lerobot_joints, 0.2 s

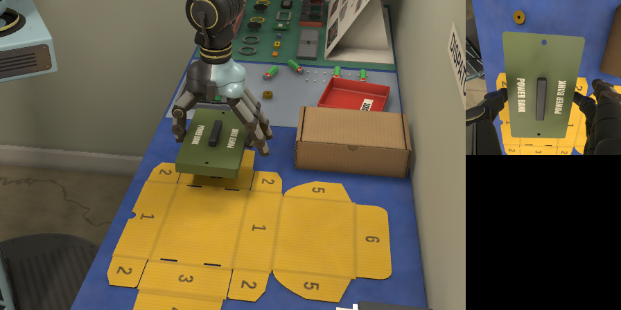R joints 39 31 -5 126 8 23 -18, 433 -349 915, 0 1 -100, 84 -54 0, 116, tips 0 -75 176, 30 99 175, 0 64 178, -30 98 175. Torso joints 552. Base. Camera 14 -1348 1610, 34 75 -57, 91 -41 0
{"j1.pos": 38.7, "j2.pos": 30.8, "j3.pos": -5.3, "j4.pos": 126.4, "j5.pos": 8.0, "j6.pos": 23.2, "j7.pos": -17.8, "grip.pos": 76, "thumb_x.pos": 0.0, "thumb_y.pos": -75.5, "thumb_z.pos": 175.5, "index_x.pos": 30.3, "index_y.pos": 99.1, "index_z.pos": 175.1, "middle_x.pos": 0.0, "middle_y.pos": 63.8, "middle_z.pos": 178.3, "ring_x.pos": -30.3, "ring_y.pos": 98.1, "ring_z.pos": 175.4, "t1.pos": 552.3, "forward.pos": 0.0, "left.pos": 0.0, "turn_left.pos": 0.0}

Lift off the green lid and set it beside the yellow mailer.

{"j1.pos": 42.8, "j2.pos": 33.1, "j3.pos": -5.1, "j4.pos": 124.2, "j5.pos": 7.5, "j6.pos": 22.9, "j7.pos": -21.1, "grip.pos": 66, "thumb_x.pos": 0.0, "thumb_y.pos": -59.5, "thumb_z.pos": 177.5, "index_x.pos": 30.3, "index_y.pos": 99.0, "index_z.pos": 175.2, "middle_x.pos": 0.0, "middle_y.pos": 40.7, "middle_z.pos": 178.0, "ring_x.pos": -30.3, "ring_y.pos": 98.0, "ring_z.pos": 175.5, "t1.pos": 552.2, "forward.pos": 0.2, "left.pos": 0.0, "turn_left.pos": 0.0}
